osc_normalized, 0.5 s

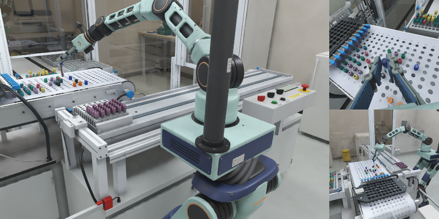R 854 175 194, 63 52 -58, 64 -77 2, 14. Base. Camera -480 624 472, 72 -59 -37, -63 -78 2

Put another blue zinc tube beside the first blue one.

[-0.286, -0.611, -0.016, -0.005, -0.004, 0.331, 0.86, 0.000, 0.000, 0.000]
